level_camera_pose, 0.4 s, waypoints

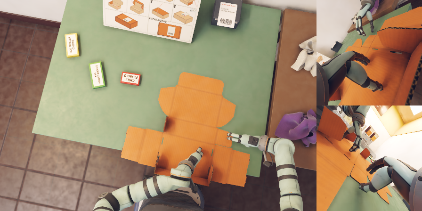R 322 1350 99, -49 86 16, -82 -51 27, 39, tips 13 14 104, 18 65 105, 3 66 105. L 148 1359 12, 0 100 -1, -62 0 -79, 70, tips 13 2 105, 18 -81 105, 4 -81 105. Base. Camera 2160, 0 98 18, 100 0 0
R580838275451586516418449527039t500500500i500500500m500500500 L537840253500600499438500421070t500500500i500500500m500500500 B500500500

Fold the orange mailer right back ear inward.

R580838274452587516418450527040i500500501 L537844252500600500442500419070
